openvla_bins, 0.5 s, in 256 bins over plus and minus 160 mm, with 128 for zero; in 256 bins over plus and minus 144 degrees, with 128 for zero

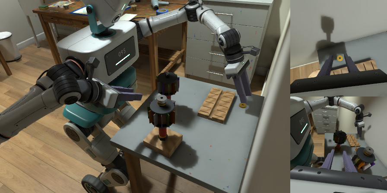R -39 -8 781, 64 3 77, 70 39 -60, 36. L 422 0 933, 39 85 34, -61 52 -60, 46. Base. Camera 652, -7 -79 -61

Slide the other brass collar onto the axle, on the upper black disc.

128 128 128 128 128 128 71 129 131 130 128 128 128 92 128 128 128
